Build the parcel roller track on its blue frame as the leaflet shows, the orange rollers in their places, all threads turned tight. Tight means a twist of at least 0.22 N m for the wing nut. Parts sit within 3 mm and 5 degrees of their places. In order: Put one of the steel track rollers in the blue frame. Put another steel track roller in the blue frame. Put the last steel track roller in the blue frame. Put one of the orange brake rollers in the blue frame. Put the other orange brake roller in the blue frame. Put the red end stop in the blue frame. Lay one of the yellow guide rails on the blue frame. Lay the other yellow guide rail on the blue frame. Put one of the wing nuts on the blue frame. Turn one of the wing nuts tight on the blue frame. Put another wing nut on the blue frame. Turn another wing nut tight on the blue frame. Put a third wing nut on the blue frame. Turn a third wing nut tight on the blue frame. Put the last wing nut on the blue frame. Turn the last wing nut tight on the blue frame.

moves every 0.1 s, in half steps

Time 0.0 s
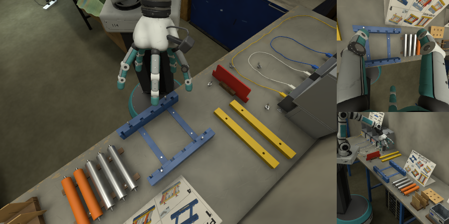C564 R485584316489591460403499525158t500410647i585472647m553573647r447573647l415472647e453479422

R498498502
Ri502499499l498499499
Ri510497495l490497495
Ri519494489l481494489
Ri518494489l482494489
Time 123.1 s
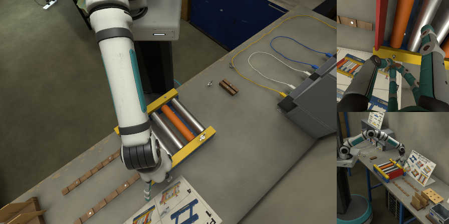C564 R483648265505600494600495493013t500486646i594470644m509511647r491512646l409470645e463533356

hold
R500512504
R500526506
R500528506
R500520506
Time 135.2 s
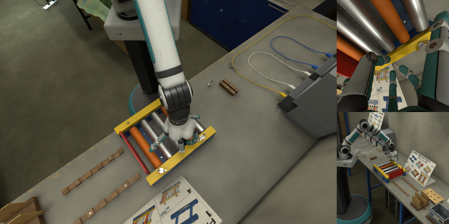C564 R504644294508597478560478423031t500477646i612464630m514520646r486519646l389464630e471513374

R539500597481500487500t500498501r500500501
R539500597487500489500
R539498597497498492500r500501500
R539498595503498492500
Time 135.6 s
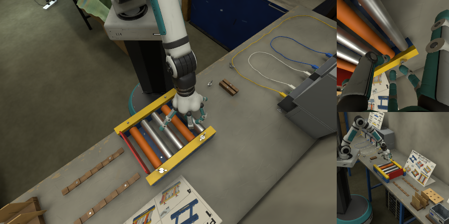C564 R513644314516594471559467426032t500476647i613463629m514520646r486519647l387463629e472505386

R541500595504498494500
R541498595506498496500
R541498595508500497500
R541498595510500499500
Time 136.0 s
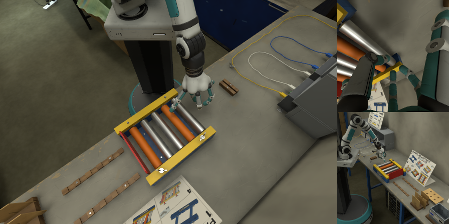C564 R523644335518595475558469425033t500476647i613463629m514520646r486520646l387463629e475501395

R541498593516498503500
R541498593520498507500
R543498593521500512500
R543502593521500516500
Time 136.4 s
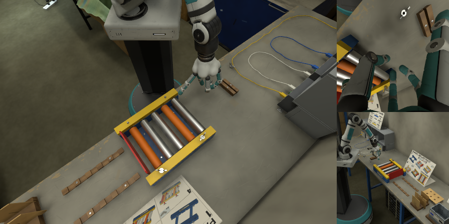C564 R532644355511599488560483422033t500476647i613463629m514520646r486520646l387463629e479500402

R543508593521500518500
R542520589517500515500
R540534585513500511500
R531554570510500507500
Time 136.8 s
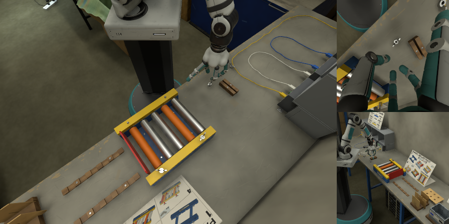C564 R541650374501600498561498420033t500476647i613463629m514520646r486520646l387463629e488503405

R520572550
R510574527502500500500
R503558510
R500534502
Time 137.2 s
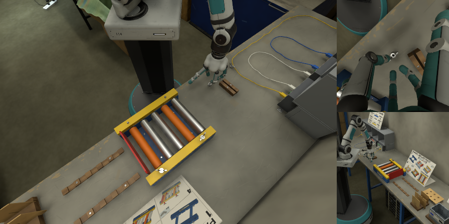C564 R543664380500600500561500420033t500476647i613463629m514520646r486520646l387463629e500511403

hold
R498502500
hold
hold
hold
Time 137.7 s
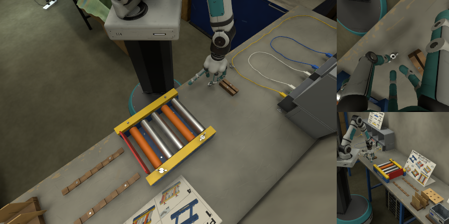C564 R543665379500600500561500420033t500476647i613463629m514520646r486520646l387464629e501512402

R498516502500498500500
R498534502
R500542502
R500538502
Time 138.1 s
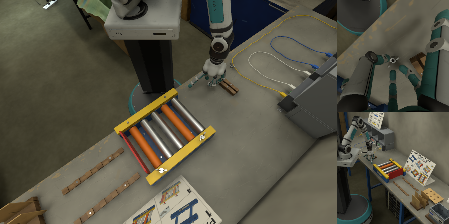C564 R543673380500600500561500421033t500476647i613463629m514520646r486520646l387463629e505516400

R498532502
R498526502t500502499m499499500r500499500
R498514500t500506499m497496500r502496500
R498504500t500509500m495493500r504493500
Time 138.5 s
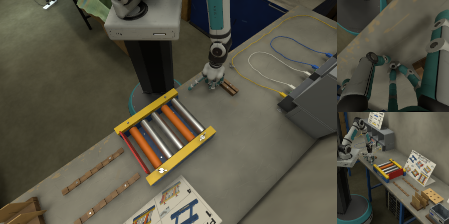C564 R543677380500600500561500421027t500479646i613463629m513518646r487518646l387464629e508520398

Rt500511500m494492500r506491500
R498500502t500502500m499499500r501499500
Rt500505498i499500501m497496498r503496498l502501502
Rt500508495i496501504m495493496r505494496l506502505
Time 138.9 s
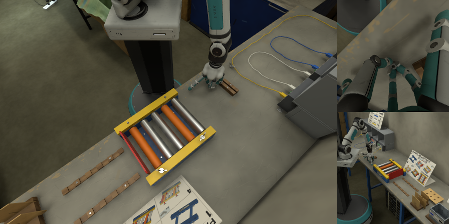C564 R543677380500600500561500421015t500486646i612464630m509514646r490513646l388464630e508520398

Rt500510494i493502506m494491495r506492495
Ri493502506l506502505
Ri494502505l506502505
Rt500508496i494502505l506502505
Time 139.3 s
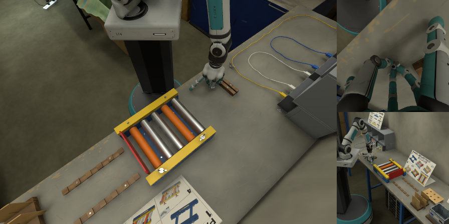C564 R543678380500600500561500421013t500487645i605466636m509512646r491512646l395466636e508521398

Ri494502505l506502504
R498500500l506502504
Rl507502504
Rt500509495l507502504
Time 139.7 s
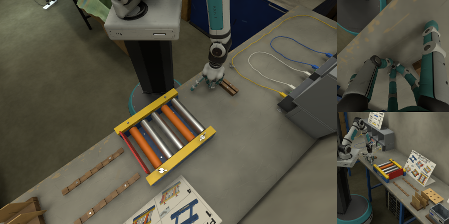C564 R543678380500600500561500421013t500486646i600467640m509512646r491512646l403469641e508521398

Rl507502504
Rl506502503
R498486500
R498462500
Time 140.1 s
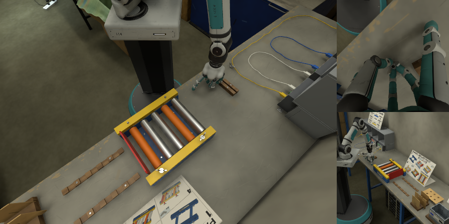C564 R543676380500600500561500421013t500486646i600468640m509512646r491512646l409471644e508520399

R496434498t500505497m497495497r503496498l502500501
R492410497
R487398489498500500500t500506497
R479398480498502498500t500508496m496494497r504494497
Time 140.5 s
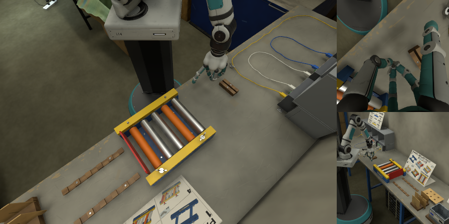C564 R541656378501600499561499421013t500486646i600468640m509512646r491512646l411471645e496508404

R468410468495502490500t500509495m495494496r504494496
R455430453487502481500m495493496r504493496
R444454442480500476500t500507496m496494496r503494496
R436478437476500476500t500508496m495493496r504494497
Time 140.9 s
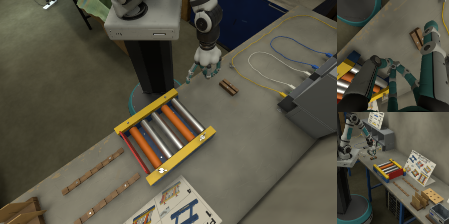C564 R532643366516598488559481422013t500486646i600468640m509512646r491512646l411471645e478497408

R426494438477502482500t500509495r505494496
R416500442482502493500
R407500449492502503500
R399500457499502512500
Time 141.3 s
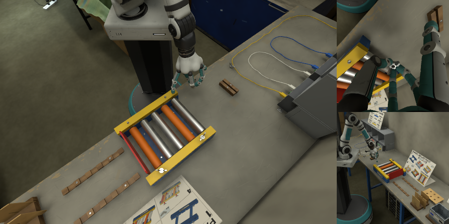C564 R514643354519596479557472423013t500486646i600468640m509512646r491512646l411471645e469495408

R398500467509502517500
R404500475518502521500
R409502479524502522500
R409508483527502520500
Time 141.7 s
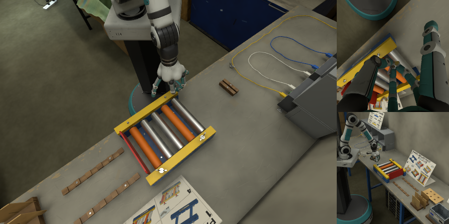C564 R493643349505600493559491420013t500486646i600468640m509512646r491512646l411471645e464495404

R423516486521502516500
R452528493
R480528499
R494512502t500507496m496494496r503494497
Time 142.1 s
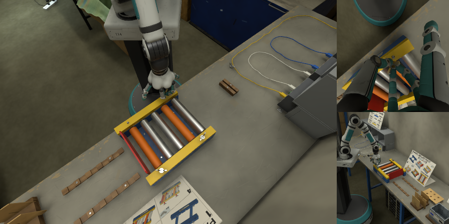C564 R484648348500600499559499419013t500486646i600468640m509512646r491512646l411471645e463498396

R498500502t500505497m497495497r502496498
hold
Rt500506497
R498506502
R500520504
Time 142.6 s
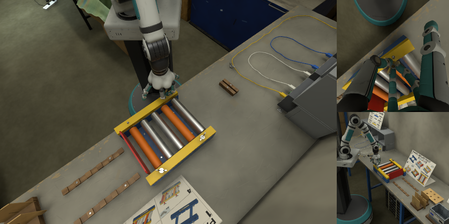C564 R484649348500600499559499419013t500486646i600468640m509512646r491512646l411471645e464498395

R500526506
R500522504
R500516504
R500512502
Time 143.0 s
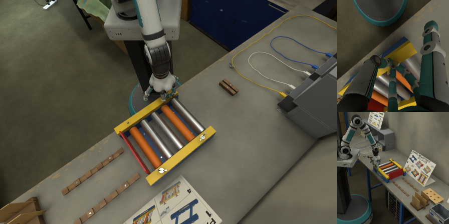C564 R484654349500600499559499419013t500486646i600468640m509512646r491512646l411471645e466500391

R498508502
hold
hold
R498498502500544500500
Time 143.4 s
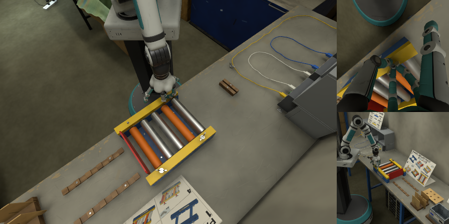C564 R484655349500600499559499419013t500486646i600468640m509512646r491512646l411471645e466501390

R498498502500588500500
R498500502500604500500m496496497r502494497
R498500502500602498500r502495497
R498498500500570498500t500503499m498498499r501498499
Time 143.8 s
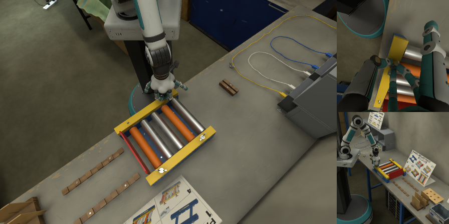C564 R484655349500600500492500400013t500486646i600468640m510511646r492512646l411471645e466501390

R496498498500528500500t500499500m501500500r500501500
R496496494500506500500m500501500r499501500
R496494494t500500499m500502500
R497490492t500501499r498502500
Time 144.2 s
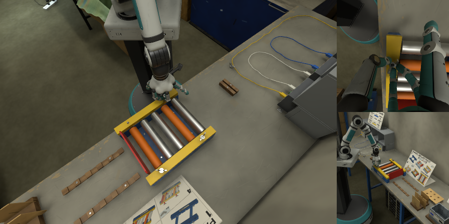C564 R484655348500600500479500402017t500482647i600468640m510512646r491513646l411471645e466501390

R497488492t500500498m502503500r498503500
R496490494t500498498i503499498m504505500r496505500l494498497
R496492494t500494498i507498494m505508501r494507501l487496492
R498494496t500490498i510497492m506510501r493509501l485495491
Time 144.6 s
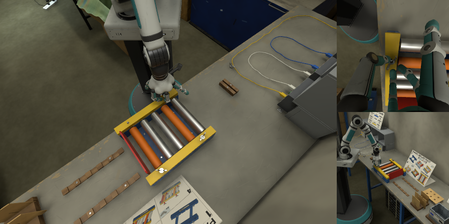C564 R484653346500600500479500402028t500477646i602467638m513517646r488517646l406469643e465501391

Rt500491499l485495490
R498498502t500496500l488496491
Rt500500501l492498493
Ri504499497
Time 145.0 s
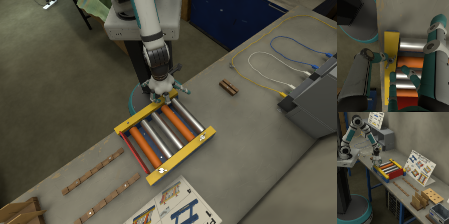C564 R484653346500600500479500402044t500469646i608465633m517524647r483524647l390464632e465500391

R511498491i504499496
R524500476i504499496
R519500465l499500499
R499498458
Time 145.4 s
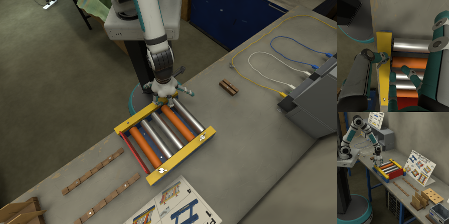C564 R487653341500600500479500402046t500467647i612464630m518524647r483524647l388464630e467502388

R477498462
R460498477t500505499
R456498503t500506499
R458498527t500505499
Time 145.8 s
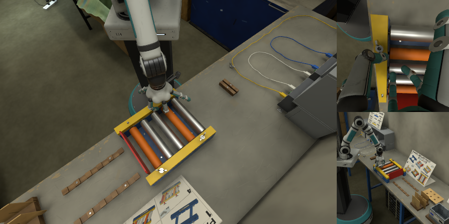C564 R481653336500600500479500402043t500471646i613464629m518524647r483524647l388464629e464503386

R477498542
R501500546t500499500
R523500538t500497501
R539500521t500495502
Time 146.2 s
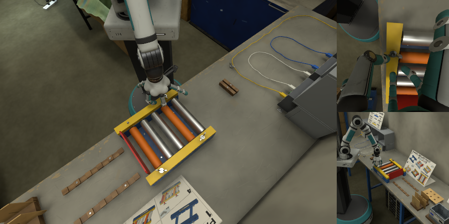C564 R480653345500600500479500402040t500476645i613464629m518524647r483524647l388464629e464501390

R540500497t500494502
R534500476t500493502
R515498461t500495501
R493498453t500499500
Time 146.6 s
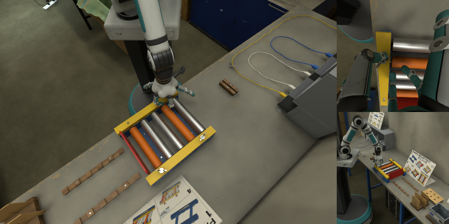C564 R487653341500600500480500402047t500466648i613464629m518524647r483524647l388464629e467502388

R473498464
R457498483t500505499
R451498508t500507498
R460498529
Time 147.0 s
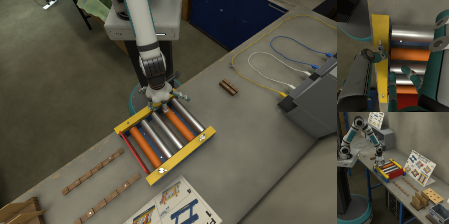C564 R480653337500600500479500402045t500469647i613464629m518524647r483524647l388464629e463503386

R483500543t500502499
R507500547
R528500534t500498501
R541500515t500496502
